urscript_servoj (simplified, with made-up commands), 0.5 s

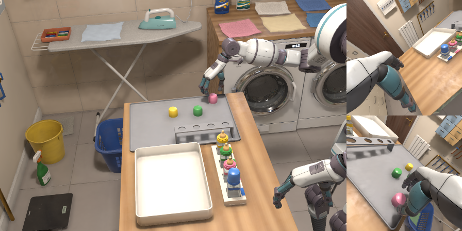R joints -18 37 45 112 61 -73 -20, 377 -656 75, 0 0 -100, 100 3 0, 60, tips 22 18 153, 34 98 155, 9 98 155. L joints 58 72 -34 117 81 -73 8, 599 354 352, 1 0 -100, -87 50 0, 119, tips 21 14 152, 30 -130 154, 6 -130 154. Torso joints 555. Base. Camera 1194 942 1268, -27 -75 -60, -92 38 -6
right: servoj([-0.3157, 0.6510, 0.7934, 1.9534, 1.0627, -1.2797, -0.3460])
right: rq_move(127)
right: set_thumb([0.022, 0.018, 0.153])
right: set_index([0.034, 0.098, 0.155])
right: set_middle([0.009, 0.098, 0.155])
left: servoj([1.0153, 1.2572, -0.5865, 2.0470, 1.4058, -1.2690, 0.1478])
left: rq_move(0)
left: set_thumb([0.021, 0.014, 0.152])
left: set_index([0.030, -0.130, 0.154])
left: set_middle([0.006, -0.130, 0.154])
set_torso([0.555])
set_base([0.000, 0.000, 0.0000])

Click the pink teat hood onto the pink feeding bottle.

right: servoj([-0.3089, 0.6228, 0.7465, 1.9174, 1.0227, -1.2225, -0.3703])
right: set_thumb([0.022, 0.019, 0.153])
set_base([0.000, 0.000, 0.0001])
